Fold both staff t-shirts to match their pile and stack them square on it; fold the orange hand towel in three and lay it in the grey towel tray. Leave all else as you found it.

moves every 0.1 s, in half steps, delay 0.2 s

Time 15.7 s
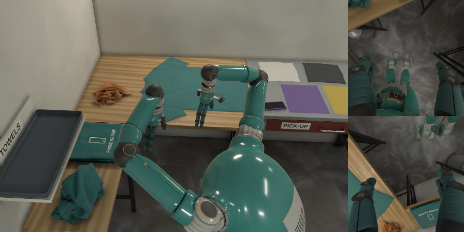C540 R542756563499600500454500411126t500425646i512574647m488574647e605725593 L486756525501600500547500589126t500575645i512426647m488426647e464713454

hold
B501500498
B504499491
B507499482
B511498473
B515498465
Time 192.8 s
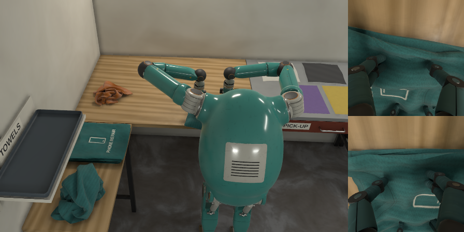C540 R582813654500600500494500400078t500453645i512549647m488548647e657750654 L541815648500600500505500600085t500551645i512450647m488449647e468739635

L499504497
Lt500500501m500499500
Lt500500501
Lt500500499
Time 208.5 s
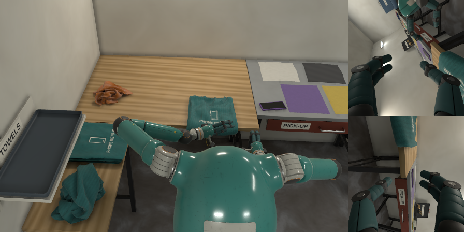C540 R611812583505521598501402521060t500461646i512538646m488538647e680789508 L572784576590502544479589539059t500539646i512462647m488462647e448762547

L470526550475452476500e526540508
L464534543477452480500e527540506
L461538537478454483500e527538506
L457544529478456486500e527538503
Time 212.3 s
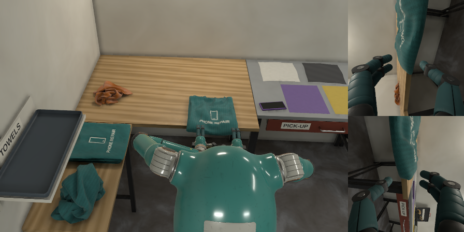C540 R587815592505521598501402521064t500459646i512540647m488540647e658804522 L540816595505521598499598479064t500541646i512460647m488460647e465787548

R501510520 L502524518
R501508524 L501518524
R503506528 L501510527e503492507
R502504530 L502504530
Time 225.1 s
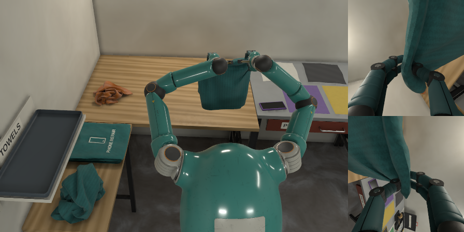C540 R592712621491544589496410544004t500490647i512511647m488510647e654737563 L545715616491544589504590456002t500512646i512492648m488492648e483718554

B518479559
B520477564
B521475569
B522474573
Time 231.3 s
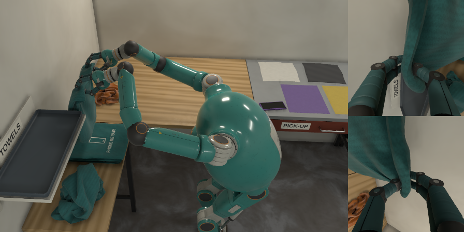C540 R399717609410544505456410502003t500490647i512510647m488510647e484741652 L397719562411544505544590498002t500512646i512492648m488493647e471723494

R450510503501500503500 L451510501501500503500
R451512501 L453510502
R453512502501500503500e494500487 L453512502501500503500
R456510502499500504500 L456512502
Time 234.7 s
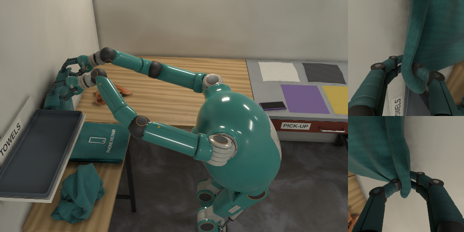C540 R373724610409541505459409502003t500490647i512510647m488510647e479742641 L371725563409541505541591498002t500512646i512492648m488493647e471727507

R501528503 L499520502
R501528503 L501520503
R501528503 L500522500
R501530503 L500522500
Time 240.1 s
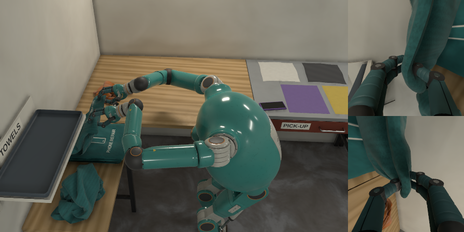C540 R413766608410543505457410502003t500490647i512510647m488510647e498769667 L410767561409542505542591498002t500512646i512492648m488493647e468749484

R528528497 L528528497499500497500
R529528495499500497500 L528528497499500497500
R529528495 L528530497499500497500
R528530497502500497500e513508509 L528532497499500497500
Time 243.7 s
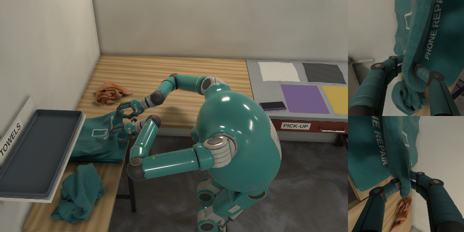C540 R433789605412547505453412503003t500490647i512510647m488510647e508781671 L430791558412547504547588498002t500512646i512492648m488493647e469762482

R518520495 L517522492
R518522495e509510504 L518524495
R518524495499498502500e511508505 L517526497499498502500
R516526498 L516526498
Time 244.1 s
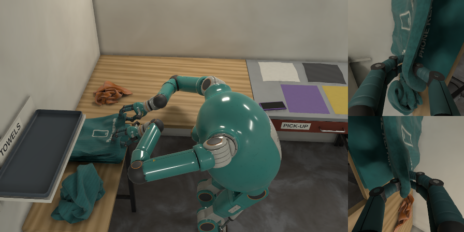C540 R437793604411546505454411502003t500490647i512510647m488510647e509784671 L434796557412546506546589498002t500512646i512492648m488493647e470766481

R514528500502500501500 L514526500
R513524502 L513526502502500501500e502512504
R511526502499500502500 L512528503
R509524504499500502500 L509524504499500502500
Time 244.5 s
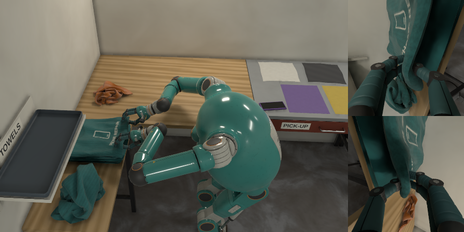C540 R439798604411545505455411502003t500490647i512510647m488510647e512787672 L437800557411545505545589498002t500512646i512492648m488493647e471769482

R508524506 L507522504499500502500
R507520504 L507520504
R503512502
hold
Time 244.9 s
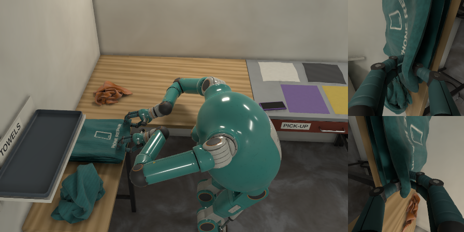C540 R441804605410544505456410502003t500490647i512510647m488510647e516789673 L439806558410544505544590498002t500512646i512492648m488493647e471772483

hold
L500504500
hold
R500500500
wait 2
R494500501502500501500 L496502499
R490500501 L490502501
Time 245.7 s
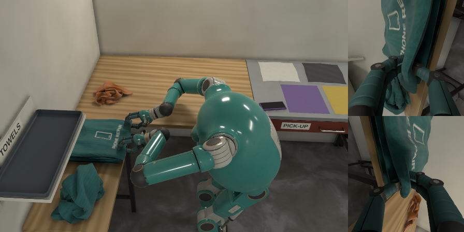C540 R441804605410544505456410502003t500490647i512510647m488510647e516790673 L439806558410544505544590498002t500512646i512492648m488493647e471773483

R487500501499500502500 L486500500
R487500501 L486500500
hold
hold
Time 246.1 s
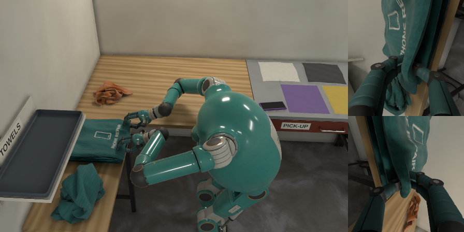C540 R439804605410543505457410502003t500490647i512510647m488510647e516790673 L437806558411544505544590498002t500512646i512492648m488493647e471772483

hold
L496500499
R498498499t500522488i500485493m500484493 L494498498t500479488i500517491m500516491
R497496501t500505495i500498497m500498497 L494494498t500494495i500502496m500501496
R497496501t500490499i500510500m500509500 L496492499t500508499i500489499m500488499
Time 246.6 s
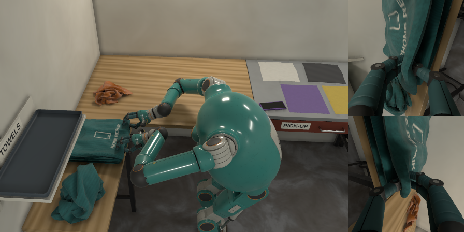C540 R439804605410543505457410502003t500490647i512510647m488510647e516790673 L436805558411544505544590498002t500512646i512492648m488493647e471772483

R497496501t500487499i500512500m500512500 L497492501499500502500t500511500i500486499m500485500
R497496501t500486500i500513501m500512501 L497492501t500513501i500485500m500485501
R498496499501500498500t500492500i500507500m500507500 L498494499t500510501i500492501m500492501
Rt500495500i500502500m500502500 L498498499t500508500i500497500m500498500
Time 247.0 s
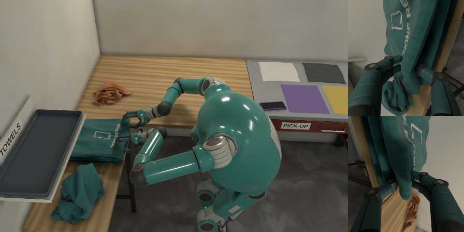C540 R438802605410543505457410502026t500479645i512522647m488522647e515789673 L436804558410544505544590497026t500522645i512479646m488478647e471771483

R500500500t500496500 L498500499
Li500501500
Rt500496501 Lt500503501
Rt500497501 Lt500502501
Lt500501501
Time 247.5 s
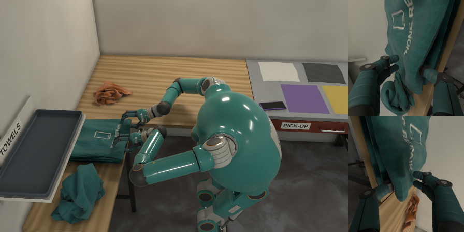C540 R438802605410544505456410502029t500476645i512522646m488522646e515789672 L436803558410544505544590497031t500526645i512478647m488477647e471771482

R502502501t500498501 L502500501t500500501
R510500499 L510500499e499496504
R517500499 L517498499502500501500t500500501e500498507
R523498498t500498501 L524498499t500499501e500502507
R527498499 L527498499t500498500
R527498499e507498504 L529498500
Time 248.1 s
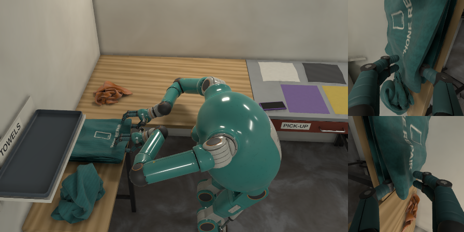C540 R442802605410544505456410502029t500476645i512522646m488522646e516789673 L439803558410543505543590498030t500525646i512478647m488477647e471771483

R524496492499498502500t500501500e512520496 L526498500
R522494485e542590465 L523498498500498500500t500499499
R517498499e568626440 L517500499
R509498511500504500500e554580459 L510498499
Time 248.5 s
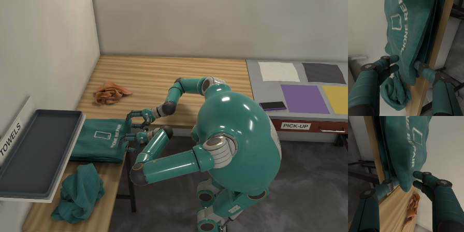C540 R446802604410544504457410502030t500475646i512522646m488522646e520797670 L444803558410543505543590498029t500524646i512478647m488477647e471772485

Re522526485
R499498504500500500500 L498498503
hold
hold
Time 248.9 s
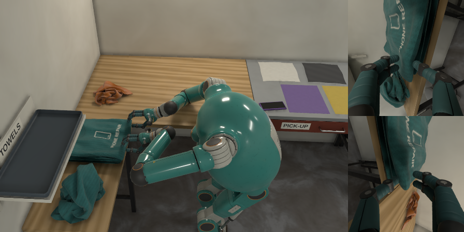C540 R448801604410544504456410501029t500476646i512522646m488522646e525805667 L446803557410544504544590498028t500523645i512478647m488477647e471772485

hold
hold
hold
B494500500
B482500500
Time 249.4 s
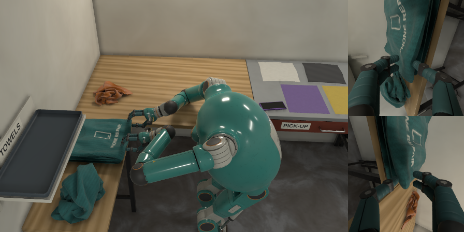C540 R448800604410544504456410501029t500476646i512522646m488522646e525804667 L446802558410543504543590498028t500523645i512478647m488477647e471772486

B472500500
B471500500
B483500500
hold
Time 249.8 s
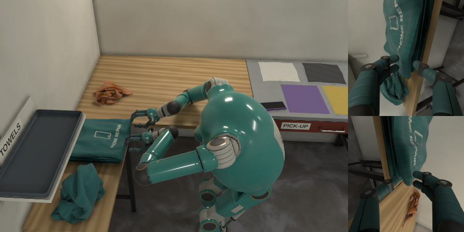C540 R458800604410543504457410501029t500476646i512522646m488522646e534804666 L456802557410543504543590498028t500523645i512478647m488477647e480772485

hold
hold
hold
R503498499
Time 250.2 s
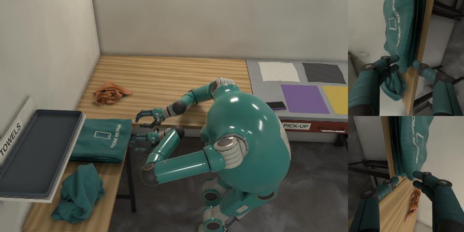C540 R458801604410544504456410502029t500476646i512522646m488522646e535804666 L456803557410544504544590498028t500523645i512478647m488477647e481772485

hold
hold
hold
hold
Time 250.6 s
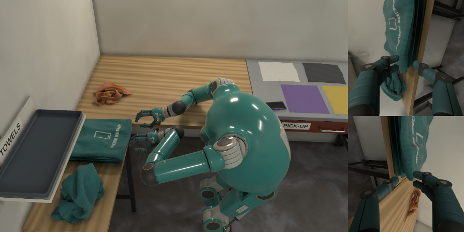C540 R458801604410544504456410501029t500476646i512522646m488522646e535804666 L456802557410543504543590498028t500523645i512478647m488477647e481772485

R500496500e504506493 L500496500e504510498
R498482499e518518476 L500482500e520534492
R499466497499500502500e531518460 L500466500501500503500e538548489
R499500502500500500500 L498498499499500502500e493482503
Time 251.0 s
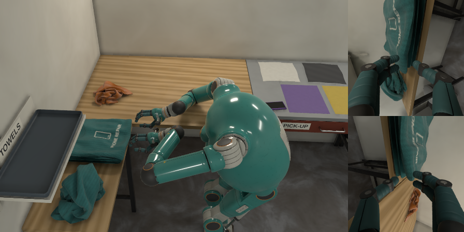C540 R458799604410543504457410501029t500476646i512522646m488522646e536805666 L456801557410543504543590498028t500523645i512478647m488477647e483776484

R501498503 Le473432508
R501498503500500500500
hold
hold
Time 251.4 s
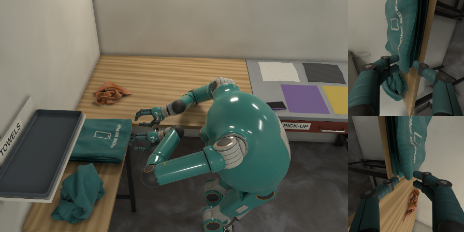C540 R458799604410543504457410501029t500476646i512522646m488522646e536805666 L456802557410543504543590498028t500523645i512478647m488478647e482774484

hold
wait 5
R498500496
R496500492499496497500e489490502
R493498486499494494500e477478506
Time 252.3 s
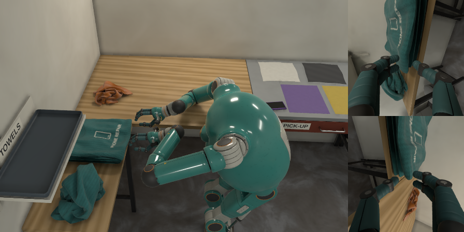C540 R458799605410543505457410501029t500476646i512522646m488522646e536805666 L456801557410543504543590498028t500523645i512478647m488478647e482774485

R492494483501492491500e467466510
R493494478500490488500e460458510
R493492478501488484500e455448511
R492490480502488479500e452438511
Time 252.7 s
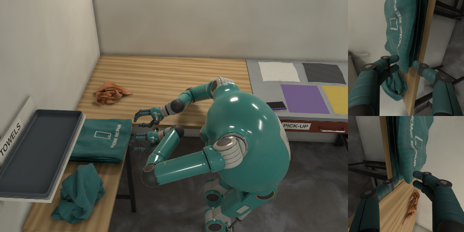C540 R457798601412547500453412499029t500476646i512522646m488522646e529798667 L456801557410543504543590498028t500523645i512478647m488478647e482774485

R494484484503490478500e451426513
R499480490503492478500e453418512
R505476496502494475500e458410513
R508470503503498473500e463404512
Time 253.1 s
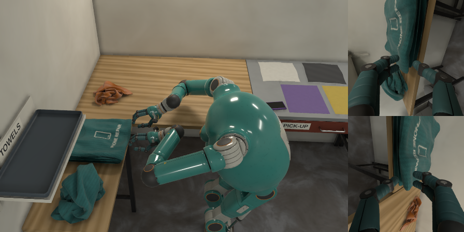C540 R456795597421561494439421493029t500476646i512522646m488522646e519783669 L456801557410543504543590498028t500523645i512478647m488478647e482774485

R512464510504502472500e470400509
R518460517504504472500e480402508
R523458520503508473500e489406509
R527454520502510475500e497408508
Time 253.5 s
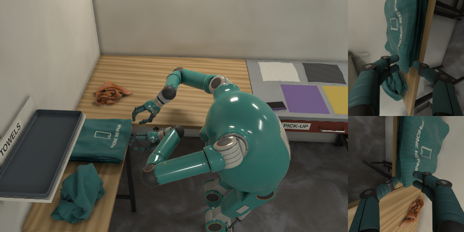C540 R458789598433574496427433491029t500476646i512522646m488522646e512762672 L456801557410543504543590498028t500523645i512478647m488478647e482774485

R532452521501510477500e506418509
R533454519497512479500e512430508
R532460516496512481500e514440507
R529462514497510483500e516446505
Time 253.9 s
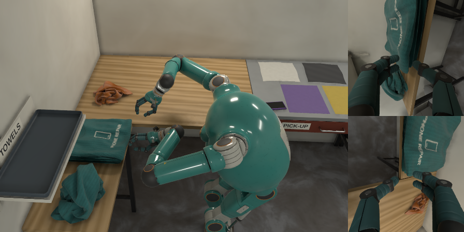C540 R465778603448585501415448498029t500476646i512522646m488522646e513745674 L456801557410543504543590498028t500523645i512478647m488478647e482774485

R526468512499508487500e514458507
R522478507499506490500e508474503
R514484504497504493500e506484502
Re504494501
